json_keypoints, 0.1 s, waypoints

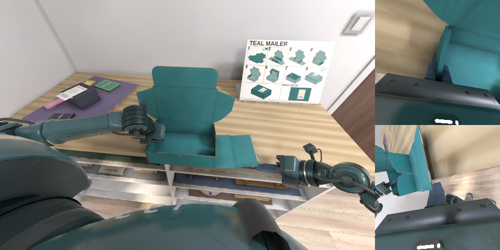R 427 -109 17, 21 73 -65, 21 -68 -70, 0. L 399 287 26, 41 13 -90, 29 -96 0, 9. Base. Head 22 45. Camera 105 30 473, 66 26 -71, 37 -93 0
{"right": {"points": [401.9, -196.9, 95.1, 425.1, -102.3, 24.3, 429.3, -116.0, 10.2]}, "left": {"points": [349.5, 272.2, 134.7, 403.1, 273.5, 26.4, 394.9, 301.2, 26.5]}, "base": [0.0, 0.0, 0.000], "head": [0.380, 0.786]}

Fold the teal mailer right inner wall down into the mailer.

{"right": {"points": [440.3, -175.4, 123.1, 459.2, -75.6, 56.7, 466.6, -100.2, 31.7]}, "left": {"points": [348.9, 271.9, 134.4, 401.9, 276.7, 26.4, 396.2, 296.4, 26.4]}, "base": [0.1, -0.3, 0.000], "head": [0.377, 0.785]}
